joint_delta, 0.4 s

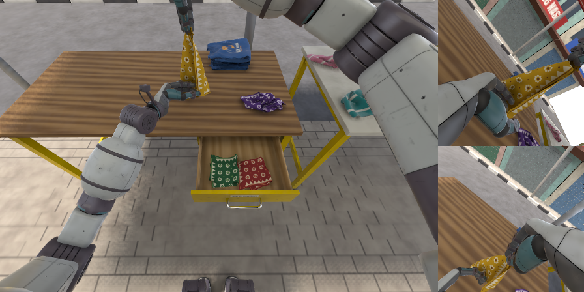R joints 111 15 -68 86 54 -90 54, 828 105 1164, -2 0 -100, 99 15 -2, 0, tips 22 54 151, 31 65 153, 6 66 153. L joints 38 27 -16 112 37 -39 88, 771 103 960, 39 -90 -17, -89 -42 20, 38, tips 22 -29 153, 30 -87 155, 6 -87 155. Torso joints 460. Base. Head 0 56. Camera 198 0 1406, 56 0 -83, 0 -100 0

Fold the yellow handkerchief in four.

R499500500500500501500500t503519492i498487494m500495497 L515472484488460488515498t500499500i500501500m500501500 B500500500 E500500
